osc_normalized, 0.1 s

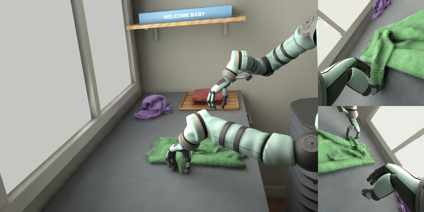R 445 -130 892, 1 0 -100, 91 42 1, 22, tips 13 22 104, 18 57 106, 3 56 105. L 568 187 794, -1 0 -100, -87 50 1, 29, tips 13 -19 104, 18 -61 105, 4 -61 105. Base. Camera 438 987 1290, 21 -92 -32, -98 -19 -9

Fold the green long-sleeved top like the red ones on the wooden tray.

[0.000, 0.000, 0.000, 0.000, 0.000, 0.000, 0.44, 0.000, 0.000, 0.000, 0.000, 0.000, 0.000, 0.000, 0.000, 0.000, 0.000, 0.001, -0.003, 0.000, 0.000, 0.000, 0.27, 0.000, 0.000, 0.000, 0.000, 0.000, 0.000, 0.000, 0.000, 0.000, 0.000, 0.000, 0.000]
